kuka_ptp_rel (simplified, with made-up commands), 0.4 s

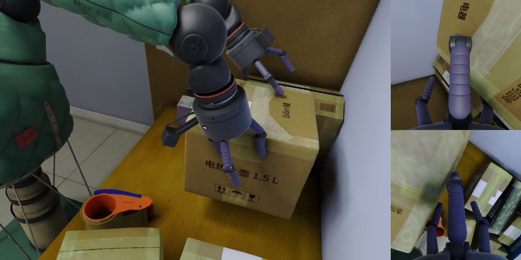R joints -8 55 4 56 -17 48 -50, 774 -79 260, 33 16 -93, 86 -46 22, 76. L joints -3 40 13 74 -76 17 20, 809 170 299, 74 1 -67, -44 -74 -50, 102. Torso joints 244. Camera 806 -448 597, -25 76 -60, 94 34 4

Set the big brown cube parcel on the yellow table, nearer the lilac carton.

R: PTP_REL {A1 -0.71, A2 -10.57, A3 5.27, A4 13.02, A5 -2.46, A6 -7.28, A7 3.90}
R: GRIP(76.9)
L: PTP_REL {A1 -0.31, A2 -12.46, A3 12.93, A4 3.59, A5 -14.04, A6 -0.31, A7 14.80}
